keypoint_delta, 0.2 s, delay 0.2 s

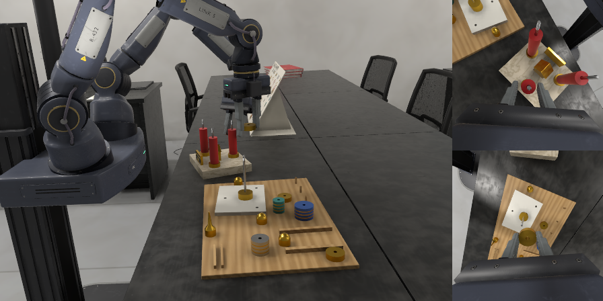R 43 262 1014, 0 100 0, 89 0 46, 35. L 3 369 1331, -23 90 -37, -84 0 54, 40. Base. Camera 483, -2 31 95, 100 6 0

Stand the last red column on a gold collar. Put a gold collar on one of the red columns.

R488501527506499504494499498 L501469501488500504514501492 B500500500
